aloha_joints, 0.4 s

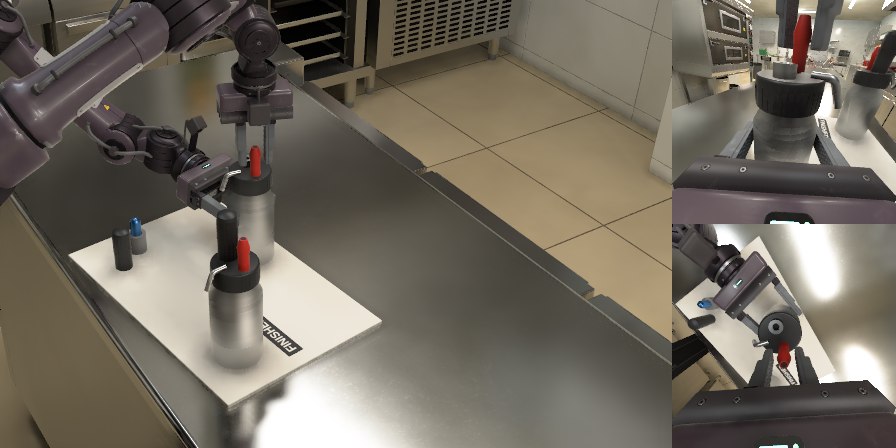R joints 121 13 -130 79 -64 35 -89, 568 -105 1088, 0 0 -100, 89 -45 0, 29. L joints 73 23 -123 68 32 30 -96, 573 -84 977, 17 -97 -14, -98 -18 0, 77. Torso joints 810. Base. Camera -250 -1201 1890, 56 61 -56, 76 -65 4
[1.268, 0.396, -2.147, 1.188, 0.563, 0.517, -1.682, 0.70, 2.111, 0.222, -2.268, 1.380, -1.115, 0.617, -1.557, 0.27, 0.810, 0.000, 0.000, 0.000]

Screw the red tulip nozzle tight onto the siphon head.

[1.270, 0.395, -2.148, 1.189, 0.561, 0.514, -1.685, 0.61, 2.113, 0.225, -2.267, 1.384, -1.115, 0.616, -1.555, 0.12, 0.810, 0.000, 0.000, 0.000]
